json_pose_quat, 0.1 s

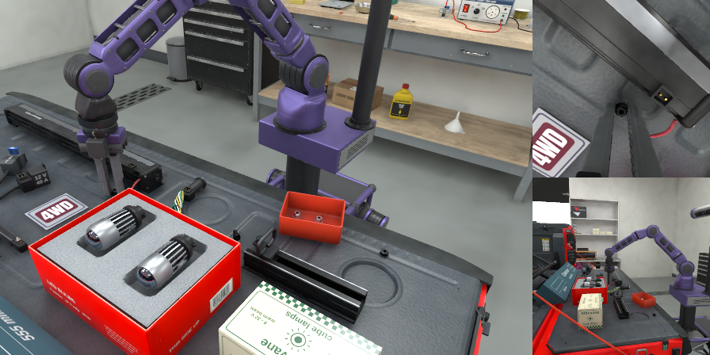R 580 -99 884, 0 0 -100, -61 80 0, 15. Camera 936 556 1376, -67 -49 -55, -61 79 3
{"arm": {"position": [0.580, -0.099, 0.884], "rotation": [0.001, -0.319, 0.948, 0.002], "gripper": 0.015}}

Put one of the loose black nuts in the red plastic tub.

{"arm": {"position": [0.579, -0.096, 0.908], "rotation": [0.001, -0.323, 0.946, 0.002], "gripper": 0.000}}
